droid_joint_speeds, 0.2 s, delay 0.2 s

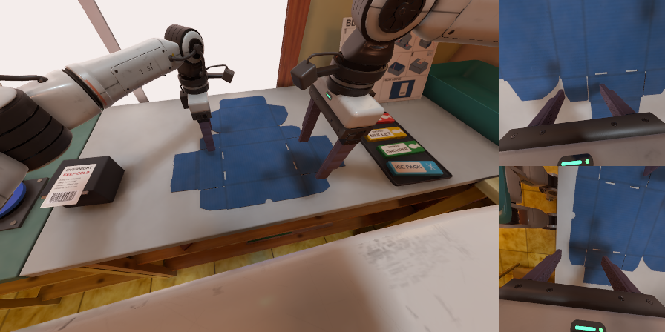R joints 116 57 -99 126 108 -92 -18, 350 -220 131, 2 0 -100, 100 -7 2, 100. L joints 89 2 -87 52 -92 92 -41, 565 17 39, -2 0 -100, -100 0 2, 88. Torso joints 330. Base. Head -14 54. Camera 141 -17 429, 57 -14 -81, -23 -97 0

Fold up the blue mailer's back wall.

[-0.14, -0.05, -0.05, 0.05, -0.15, 0.12, 0.08, 0.22, 0.00, -0.01, 0.00, -0.02, 0.00, 0.00, -0.01, 0.31, 0.000, 0.000, 0.000, 0.00, 0.00, 0.00]
